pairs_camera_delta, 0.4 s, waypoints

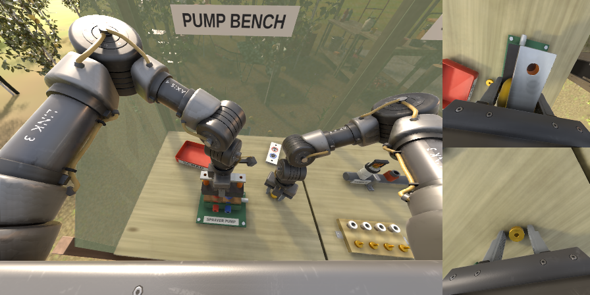R 235 209 654, 0 65 76, 82 43 -37, 46. L 5 135 526, 0 64 76, -8 76 -64, 56. Base. Head 0 50. Camera 649, 0 -64 -77

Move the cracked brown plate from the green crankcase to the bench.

R: position x=+0 y=-3 z=-3 | L: position x=+0 y=-54 z=-65 grip=-10 | base forward=+0 left=+0 turn_left=+0.0
